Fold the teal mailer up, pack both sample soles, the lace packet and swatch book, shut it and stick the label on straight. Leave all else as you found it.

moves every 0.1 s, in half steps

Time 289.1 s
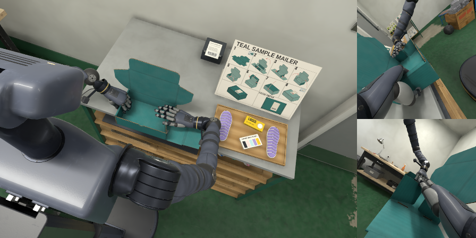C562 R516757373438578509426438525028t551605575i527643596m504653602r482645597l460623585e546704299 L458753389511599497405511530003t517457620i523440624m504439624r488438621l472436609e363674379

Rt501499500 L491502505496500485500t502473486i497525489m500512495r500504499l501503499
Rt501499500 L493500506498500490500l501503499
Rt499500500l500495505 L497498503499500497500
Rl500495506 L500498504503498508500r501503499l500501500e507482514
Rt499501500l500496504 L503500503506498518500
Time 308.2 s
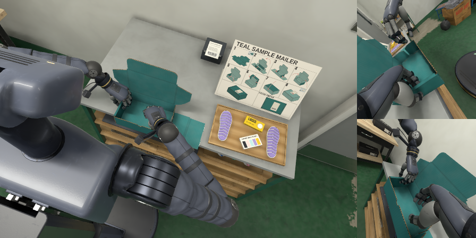C562 R494725362490597521460476588033t515523624i521570625m504571626r488571622l472573609e560695269 L458742390500600500405500530016t515469624i521438626m504437626r487437621l473435609e365664384

Rt501501500i500501500
Rt515506500i500511501m500504501r500501500
Rt540526492i502533497m500525503r499512502l499504500
Rt550545477i504556484m500550499r497535500l494519497
Rt534558461i504553477m501570479r495561485l490534489
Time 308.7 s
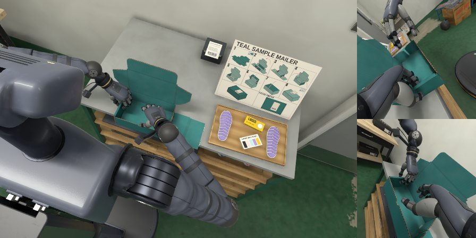C562 R495725362490597521460476588043t564556611i524617617m503611628r486597624l469586608e560695269 L458742390500600500405500530016t515469624i521438626m504437626r487437621l473435609e365664384

Rt500559456i503536477m501554474r496553479l491536482
Rt489538470r498530482l494528481
Rt491515488i501508492m500509491r500511491
Rt492503500m500503496r500508492
Rt495501501l499503497
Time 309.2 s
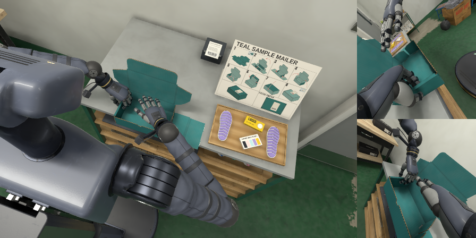C562 R495725362490597521460476588030t558603574i527643597m504653603r483643600l461621587e560695269 L458742390500600500405500530016t515469624i521438626m504437626r487437621l473435609e365664384

Re477518483
Rt499501500e449538472
Re435546468
R498500499500500500500e429546472
R500500500e424544474
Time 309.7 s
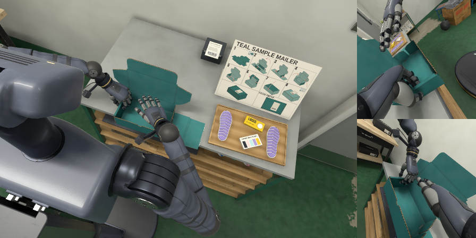C562 R494725362489597521460476588030t556604575i527644597m504654602r483645597l460623585e547704263 L458743390500600500405500530016t515469624i521438626m504437626r487437621l473435609e365664384

Rt501500500e416540477 L500500500
Re409538483
Rt499500500e405534488
Rt497501500e403528493
Re399522498
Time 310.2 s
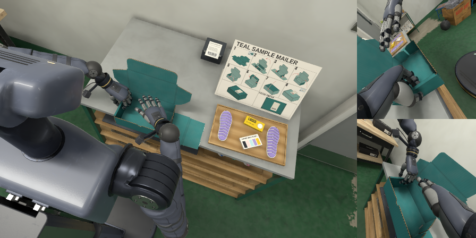C562 R495725362489597521460476588030t556604575i527644597m504654602r483645597l460623585e522713258 L458742390500600500405500530016t515469624i521438626m504437626r487437621l473435609e365664384

Rt499501500e396518504
Rt501500500e395512512
Re421506512
Rt501500500
Rt502499500
